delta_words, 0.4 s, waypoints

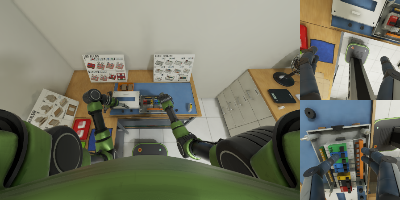R 107 927 433, 0 100 0, 0 0 -100, 53, tips 0 -35 145, 12 35 146, -12 35 146. L -246 733 299, -2 100 4, 99 1 16, 126, tips 0 84 140, 12 -83 141, -12 -83 142. Base. Head 0 63. Camera 1027, 0 89 45, 100 0 0

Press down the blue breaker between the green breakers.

R right 15 up 27 near 1 tipnear 1 cw 10 open 2t500498501i500500500m500500500 L right 0t500500500i500500500m500500500 E500500
